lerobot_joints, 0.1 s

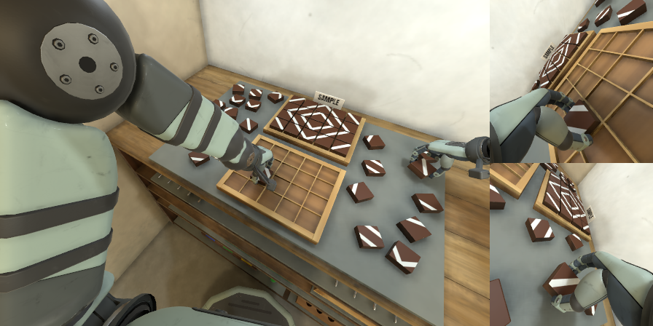R joints 136 50 10 74 10 -39 -77, 565 -439 52, -1 0 -100, 85 52 -1, 45, tips 13 8 105, 20 66 105, 6 65 105, -8 34 50. L joints 150 -9 24 121 5 9 -1, 471 21 44, 1 0 -100, -92 39 -1, 49, tips 13 -5 104, 20 -67 105, 5 -67 105, -9 -36 47. Torso joints 635. Base. Camera 128 10 521, 61 11 -79, 17 -99 0
{"right_j1.pos": 136.4, "right_j2.pos": 50.0, "right_j3.pos": 10.1, "right_j4.pos": 73.6, "right_j5.pos": 10.4, "right_j6.pos": -38.8, "right_j7.pos": -76.7, "right_grip.pos": 56, "right_thumb_x.pos": 13.0, "right_thumb_y.pos": 7.8, "right_thumb_z.pos": 104.6, "right_index_x.pos": 19.6, "right_index_y.pos": 65.5, "right_index_z.pos": 105.3, "right_middle_x.pos": 5.6, "right_middle_y.pos": 65.4, "right_middle_z.pos": 105.0, "right_ring_x.pos": -8.4, "right_ring_y.pos": 33.8, "right_ring_z.pos": 50.4, "left_j1.pos": 149.8, "left_j2.pos": -8.7, "left_j3.pos": 24.0, "left_j4.pos": 120.6, "left_j5.pos": 5.0, "left_j6.pos": 9.4, "left_j7.pos": -0.7, "left_grip.pos": 60, "left_thumb_x.pos": 12.6, "left_thumb_y.pos": -5.4, "left_thumb_z.pos": 104.2, "left_index_x.pos": 19.6, "left_index_y.pos": -66.7, "left_index_z.pos": 105.2, "left_middle_x.pos": 4.8, "left_middle_y.pos": -66.5, "left_middle_z.pos": 104.9, "left_ring_x.pos": -8.8, "left_ring_y.pos": -36.5, "left_ring_z.pos": 46.5, "t1.pos": 634.6, "forward.pos": 0.0, "left.pos": 0.0, "turn_left.pos": 0.0}

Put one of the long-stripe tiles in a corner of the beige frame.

{"right_j1.pos": 140.9, "right_j2.pos": 48.2, "right_j3.pos": 11.6, "right_j4.pos": 78.4, "right_j5.pos": 15.2, "right_j6.pos": -39.7, "right_j7.pos": -78.9, "right_grip.pos": 38, "right_thumb_x.pos": 13.8, "right_thumb_y.pos": 24.5, "right_thumb_z.pos": 102.6, "right_index_x.pos": 18.8, "right_index_y.pos": 57.0, "right_index_z.pos": 104.3, "right_middle_x.pos": 5.4, "right_middle_y.pos": 56.8, "right_middle_z.pos": 103.0, "right_ring_x.pos": -8.4, "right_ring_y.pos": 33.8, "right_ring_z.pos": 48.8, "left_j1.pos": 150.3, "left_j2.pos": -8.5, "left_j3.pos": 24.1, "left_j4.pos": 120.8, "left_j5.pos": 4.9, "left_j6.pos": 9.1, "left_j7.pos": -0.7, "left_grip.pos": 66, "left_thumb_x.pos": 12.6, "left_thumb_y.pos": -2.4, "left_thumb_z.pos": 104.2, "left_index_x.pos": 19.6, "left_index_y.pos": -69.7, "left_index_z.pos": 105.2, "left_middle_x.pos": 4.9, "left_middle_y.pos": -69.5, "left_middle_z.pos": 104.9, "left_ring_x.pos": -8.8, "left_ring_y.pos": -36.5, "left_ring_z.pos": 46.4, "t1.pos": 635.7, "forward.pos": 0.1, "left.pos": 0.1, "turn_left.pos": 0.0}
